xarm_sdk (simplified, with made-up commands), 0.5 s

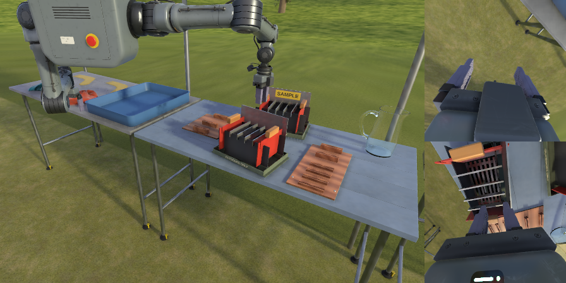R 223 -655 1177, -1 1 -100, 84 -55 -1, 35. L 321 418 1027, 0 0 -100, 0 -100 0, 94. Base. Camera -970 -626 1592, 87 15 -48, 17 -99 0
right.set_servo_cartesian([222.8, -655.5, 1177.0, -179.6, -0.1, 56.9])
right.set_gripper_position(317)
left.set_servo_cartesian([321.2, 418.4, 1026.8, -180.0, 0.0, 0.0])
left.set_gripper_position(850)
base.move(0.0, 0.0, 0.0)

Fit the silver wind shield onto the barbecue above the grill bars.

finish()
